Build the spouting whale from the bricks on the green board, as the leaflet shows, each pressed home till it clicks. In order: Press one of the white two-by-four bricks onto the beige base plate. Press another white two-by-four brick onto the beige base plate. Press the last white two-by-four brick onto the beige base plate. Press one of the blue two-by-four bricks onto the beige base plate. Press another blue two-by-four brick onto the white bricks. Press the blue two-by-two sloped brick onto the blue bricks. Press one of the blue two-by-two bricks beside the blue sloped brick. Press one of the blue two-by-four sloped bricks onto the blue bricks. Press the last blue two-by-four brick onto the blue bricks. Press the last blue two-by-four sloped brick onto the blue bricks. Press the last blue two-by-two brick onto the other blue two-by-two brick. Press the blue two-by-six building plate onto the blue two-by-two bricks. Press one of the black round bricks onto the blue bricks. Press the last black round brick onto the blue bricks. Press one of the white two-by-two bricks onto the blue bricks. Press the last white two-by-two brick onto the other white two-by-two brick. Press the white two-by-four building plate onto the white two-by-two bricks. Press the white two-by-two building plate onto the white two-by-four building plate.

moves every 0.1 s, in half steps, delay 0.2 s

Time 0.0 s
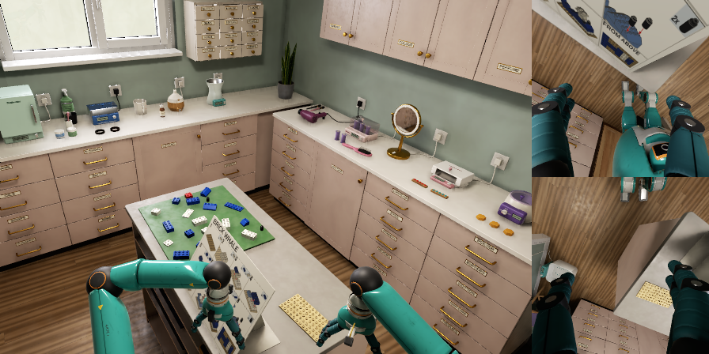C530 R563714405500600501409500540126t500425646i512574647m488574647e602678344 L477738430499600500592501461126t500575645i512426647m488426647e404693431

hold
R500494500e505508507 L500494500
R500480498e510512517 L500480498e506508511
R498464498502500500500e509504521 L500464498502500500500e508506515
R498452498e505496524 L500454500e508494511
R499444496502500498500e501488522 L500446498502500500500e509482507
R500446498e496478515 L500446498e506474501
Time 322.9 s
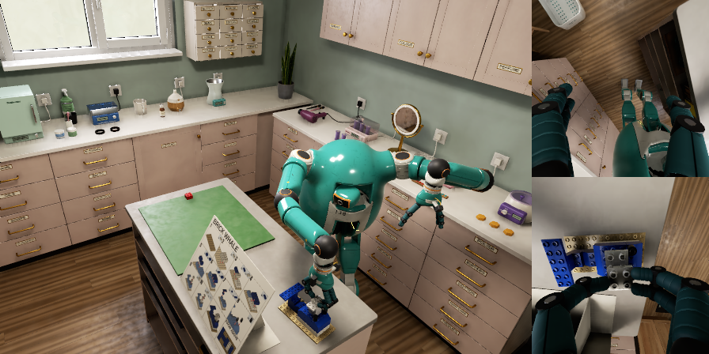C530 R554746472500600500565500424025t500479629i512521630m488521630e528696541 L657711538500600501400500493126t500575645i512426647m488426647e718680571

R497504505
R498502501
R500506500
R500510500
R500514500
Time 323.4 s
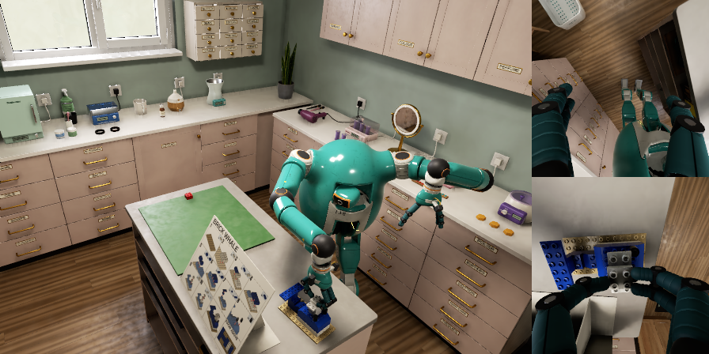C530 R554748473501600498565498424025t500479629i512521630m488521630e524696543 L656711538500600501400500493126t500575645i512426647m488426647e718680571

R498520501501500502500
R498526501
R498526501504500502500
R498524501
Rt500512494i500490496m500490496
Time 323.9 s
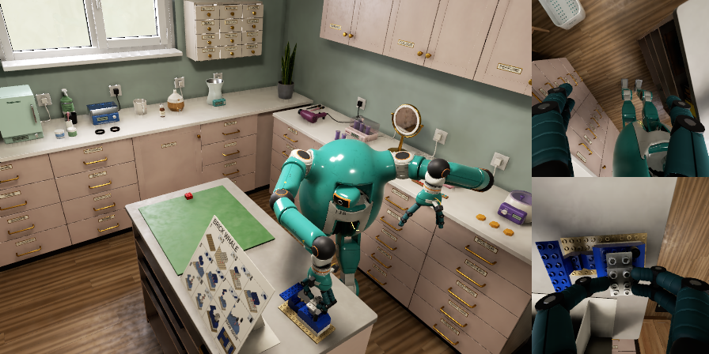C530 R554749473501600498565498424025t500478629i512521630m488521630e524697543 L657711539500600501400500493126t500575645i512426647m488426647e718680571

Rt500513494
Ri500489496m500489496
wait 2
R498512501500500500500t500507497i500494498m500494498
R500504500t500501500i500499500m500499500
R500500500500500500500t500498500i500501500m500501500
R500496500t500497500i500503500m500503500
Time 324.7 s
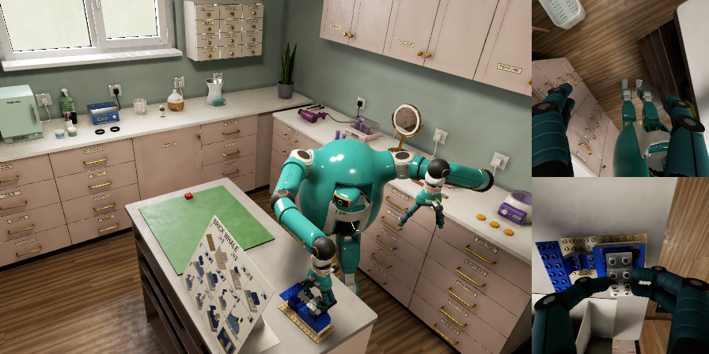C530 R554750473501600498565498424026t500478628i512521629m488521629e524697542 L657711539500600501400500493126t500575645i512426647m488426647e718680570

R500494500t500495501i500505500m500505500
R500490500t500492501i500509501m500509501
R500480500t500489506i500516512m500516512
R498466501t500483515i500518516m500518516
R500448506t500474516i500527515m500527515
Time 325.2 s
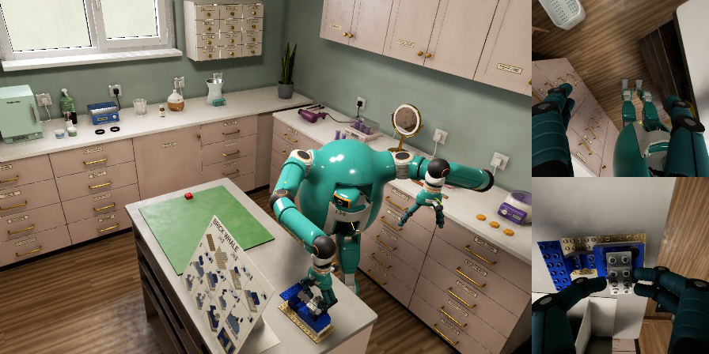C530 R554748473501600498565498424035t500473629i512525629m488525629e524696542 L657711538500600500400500493126t500575645i512426647m488426647e718680571

R499434514t500472511i500524508m500524508
R498432534t500469504i500530503m500530503
R496436551
R496450559t500486499i500513499e446476523
R497464558m500503499
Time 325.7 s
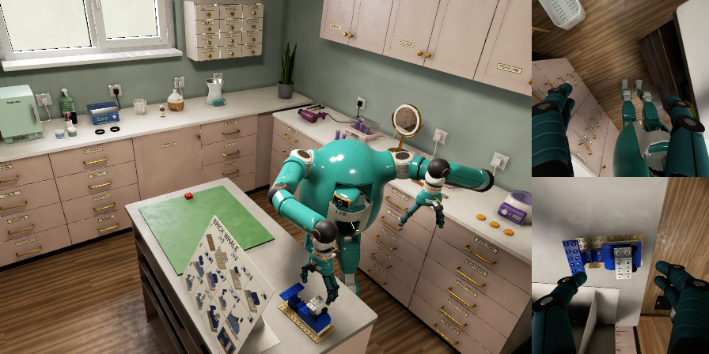C530 R554734476501600498565497424105t500439646i512561647m488561647e521690544 L657711538500600501400500493126t500575645i512426647m488426647e718680571

R498474547
R499484533
R499492517
hold
hold
